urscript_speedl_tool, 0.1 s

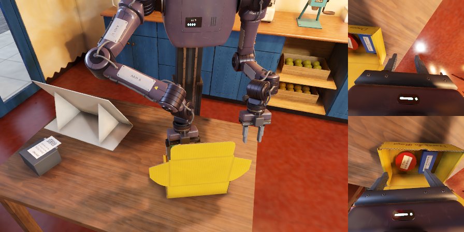R 41 719 631, 5 98 -21, 97 0 23, 100. L 319 682 689, 3 97 -26, 100 0 9, 48. Base. Camera 844, 0 63 77, 100 -1 0

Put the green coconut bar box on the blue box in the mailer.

speedl(in_tool([0.108, 0.008, -0.037, -0.16, -0.02, -0.66]), a=5) # right
rq_move(24) # right
speedl(in_tool([0.000, 0.000, 0.000, 0.00, 0.00, 0.00]), a=5) # left
rq_move(143) # left
set_base([0.000, 0.000, 0.00])
